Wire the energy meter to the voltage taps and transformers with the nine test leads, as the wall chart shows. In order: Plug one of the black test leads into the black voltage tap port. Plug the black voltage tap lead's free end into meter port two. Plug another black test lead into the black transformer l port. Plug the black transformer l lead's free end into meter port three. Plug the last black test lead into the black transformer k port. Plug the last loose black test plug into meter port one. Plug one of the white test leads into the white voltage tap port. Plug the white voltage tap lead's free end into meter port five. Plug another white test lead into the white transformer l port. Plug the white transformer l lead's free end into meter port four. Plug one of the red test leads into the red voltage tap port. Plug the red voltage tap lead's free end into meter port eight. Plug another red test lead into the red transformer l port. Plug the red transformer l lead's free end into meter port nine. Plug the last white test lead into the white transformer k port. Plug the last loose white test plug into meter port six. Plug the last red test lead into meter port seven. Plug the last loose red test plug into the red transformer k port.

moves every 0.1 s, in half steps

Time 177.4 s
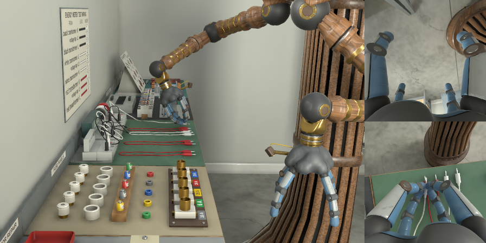C514 R507626758547588495431533435011t500489678i512501677m502519678r483498678e543521824 L592625525500600500452500588195t500610679i610500679m500390679r390500679e686561571

R528514490
R514512496
R507508499
hold
hold
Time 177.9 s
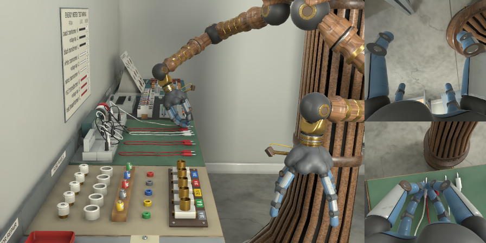C514 R509629757547588495431533435011t500489678i512501677m502519678r483498678e545523825 L592625525500600500452500588195t500610679i610500679m500390679r390500679e686561571

hold
R497500501499500490500
R495502502498500478500t500499500i500499500m498497499r502502499
R493504501499500472500t500495501i504499501m498499500r499502500
R494506499497500473500t500491501i507499502m498501501r496502501
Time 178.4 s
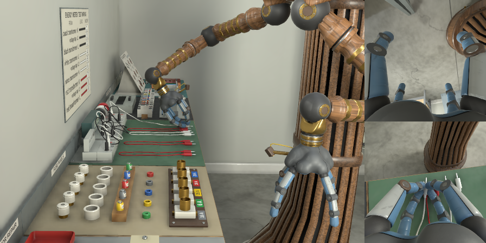C514 R508629757561579494437543435013t500486678i514500678m502519678r483497678e540526820 L592625525500600500452500588195t500610679i610500679m500390679r390500679e686561571

R494510499498500478500t500492501i507499502m498502501
R496512500499500486500t500497500i503500501m498500501r497504501
R500508500499500493500m497499500
R502504501t500501500r501503500
Rr501503500
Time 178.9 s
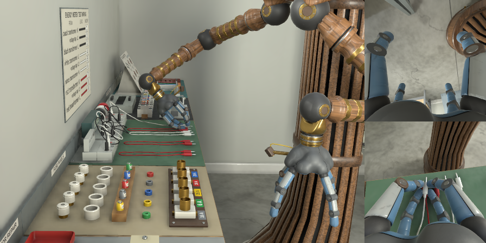C514 R508631757568573493442548435019t500481679i519500679m500520679r481499679e535530814 L592625525500600500452500588195t500610679i610500679m500390679r390500679e686561571

R503498499m499498500
R503492499r501504500
R502488501t500502500i498500500r500502500e495486502
R501484498t500505497i493500496m500491495r508500496e493486501
R501478494t500511494i483500490m500482489r518500490
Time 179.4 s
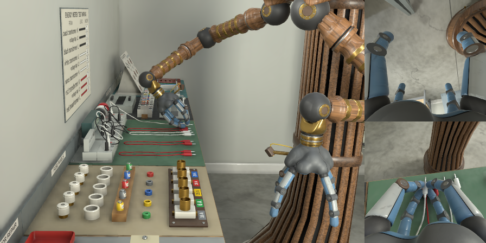C514 R508628757568573493441548435013t500485677i515500677m501517678r482499678e535528815 L592625525500600500452500588195t500610679i610500679m500390679r390500679e686561571

R495474488t500515491i477500485m500475484r525500484
R488472484t500509495i486500492m498484490r517502490
R480472478m497485491r518503489
R476474478m496485491
R483482486
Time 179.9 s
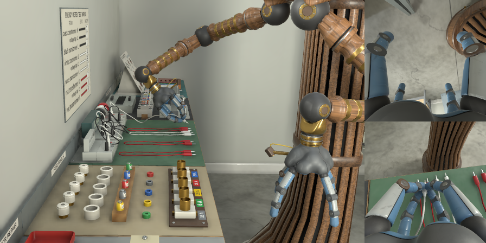C514 R503621752568573493441548435008t500487676i511500675m502514676r484498677e531525813 L592625525500600500452500588195t500610679i610500679m500390679r390500679e686561571

hold
hold
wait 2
Ri489500494m495485491
hold
R502500501
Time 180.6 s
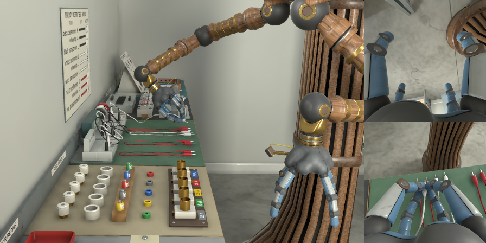C514 R502621752568573493441548435008t500487676i511500675m502514676r484498677e531525812 L592625525500600500452500588195t500610679i610500679m500390679r390500679e686561571

hold
Rt500508495m494485491r519504489
hold
R500496500
R497486496
R490474492
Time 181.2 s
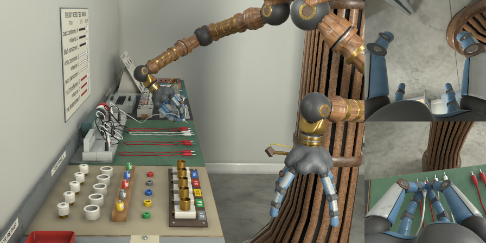C514 R502620752568573493441548435008t500487676i511500675m502515677r483498678e531525812 L592625525500600500452500588195t500610679i610500679m500390679r390500679e686561571

R477464483500498504500i490500494m493485491r520504488
R462460470500498509500e475474484
R450460459501498519500e470462484
R441462454502498529500
R439464453502496533500i489500494m493483490r522504487
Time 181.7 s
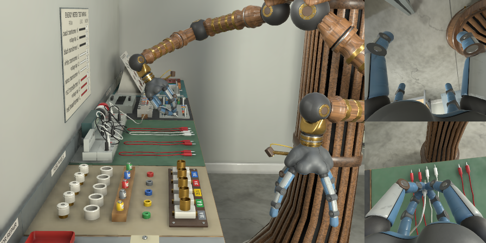C514 R490610743557582495437540434008t500487676i511500675m501515677r483498678e524517809 L592625525500600500452500588195t500610679i610500679m500390679r390500679e686561571

R437468453501496535500t500510494i487500492m493480488r524504484
R437472453502496538500t500508495i490500494m492483490r522505486
R437474453502496538500t500510494i487500492m492480488r525505484e479468484
R437478453500496537500t500512492i485500490m492478485r527505481e478472481
R434480454500496537500t500513492i483500489m493476484r529505480e482476483
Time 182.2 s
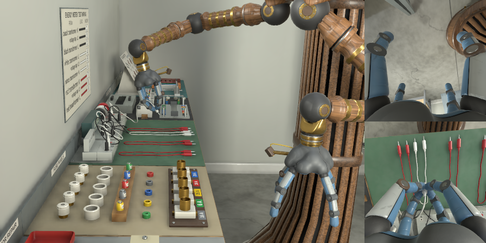C514 R470603730527596499430519432007t500488676i511500675m501514677r484498677e519508805 L592625525500600500452500588195t500610679i610500679m500390679r390500679e686561572

R434482454500496537500e481480480
R433486456502496538500i484500490m492476484e480484478
R432488458502496538500e480486475
R433492456500496537500
R431496460502496538500t500513492i480500486m499475484r526502483
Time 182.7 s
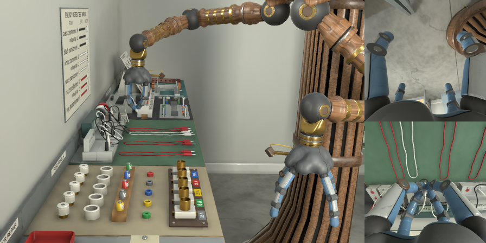C514 R450600717493600501430496429007t500488675i510500675m501514677r484498677e513504798 L592625525500600500452500588195t500610679i610500679m500390679r390500679e686561572

R433506460503496536500
R432520462501496530500e479514463
R434536466500496525500e479524459
R452548476500498516500e485532464
R473554487
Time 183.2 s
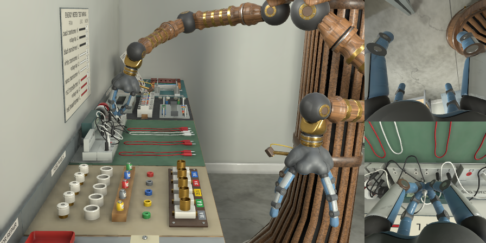C514 R431607706470595502435481426007t500488676i510500675m502514677r484498677e508508788 L592625525500600500452500588195t500610679i610500679m500390679r390500679e686561572

R490546497
R499530502
R502514505t500511493i483500489m498479487r523502486
Rt500508495i487500492m498484490r518502489
hold
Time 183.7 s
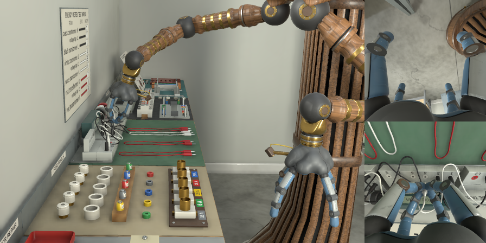C514 R429614706469595502435481426007t500488676i511500675m502514677r484498677e507513786 L592625525500600500452500588195t500610679i610500679m500390679r390500679e686561572

R503500502
hold
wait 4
R501496503
hold
hold
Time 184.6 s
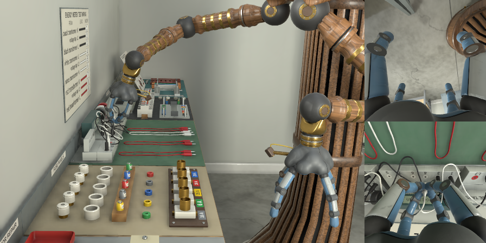C514 R429614706469595502435481426007t500487676i511500675m502514677r483498677e507513786 L592625525500600500452500588195t500610679i610500679m500390679r390500679e686561572

hold
R503506504499500502500
R503512504498500503500
R503514502
R503510502
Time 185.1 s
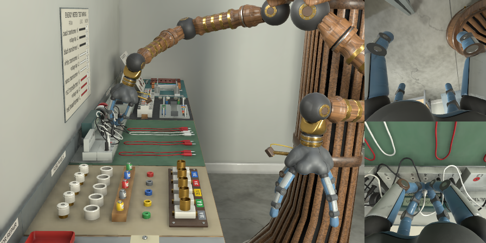C514 R429616706468595502435479427007t500487676i511500675m502514677r483498677e508515786 L592625525500600500452500588195t500610679i610500679m500390679r390500679e686561572

R502510501
R502510501
hold
Rt500510494i485500490m498481488r521502487
Rt500512493i482500488m498478486r524502485
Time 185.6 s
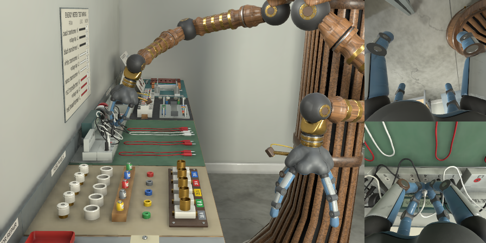C514 R429617706467594502435479427007t500488676i510500675m502514677r484498677e508516786 L592625525500600500452500588195t500610679i610500679m500390679r390500679e686561572

Rt500514491i480500486m498476484r526502483
hold
R503500502
R503496502t500513492e498492499
R504496500499500502500t500511493i483500489m498479486r523502485
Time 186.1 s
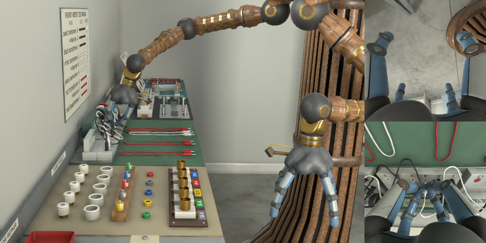C514 R429617706467594501435479427007t500488676i510500675m502514677r484498677e508515786 L592625525500600500452500588195t500610679i610500679m500390679r390500679e686561571

R505494498t500508495i488500492m498484490r518502489
R506498501
R503500502
R502506501
R501508503
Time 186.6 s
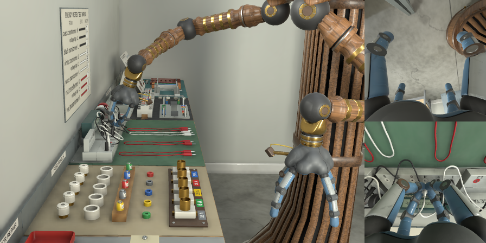C514 R430618706467594501436478427007t500487676i511499675m502514677r483498677e508516786 L592625525500600500452500588195t500610679i610500679m500390679r390500679e686561572

hold
R502500501
hold
hold
hold
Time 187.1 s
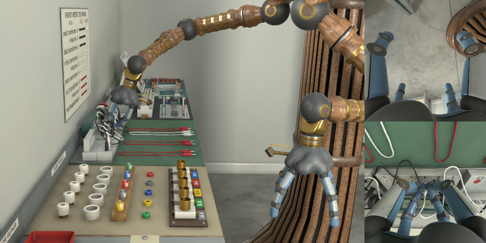C514 R430618706467594501436478427007t500487676i511499675m502514677r483498677e508516786 L592625525500600500452500588195t500610679i610500679m500390679r390500679e686561572

R502504501
R502508501
R503512502t500509495i486500492m498482489r520502488
R503514504t500511493i483500489m498479487r523502486
R501516503t500513492i481500487m498477485r525502484
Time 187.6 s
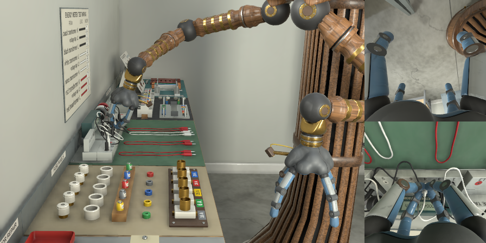C514 R430620706466594501436478427007t500488675i510500675m502514677r484498677e509517786 L592625525500600500452500588195t500610679i610500679m500390679r390500679e686561572

R502516501i480500487m498476484r526502483
R503518502t500513492
R503520502
R503518502501500498500
hold
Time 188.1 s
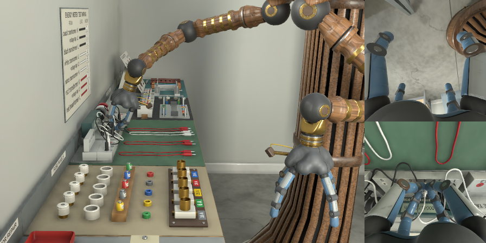C514 R430622706466594501436478427006t500488675i510500674m502514677r483498677e509519785 L592625525500600500452500588195t500610679i610500679m500390679r390500679e686561571

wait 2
R503510502t500510493i484500489m498479486r523502485
R503506502t500499498i497500497m498493494r510502493
Rt500487503i513500503m498509501r493502500
R505502503t500483504i519500505m498515503r488502502
R506496501t500485504i521500505m498516503r487502502
R506488501i511500503m499514503
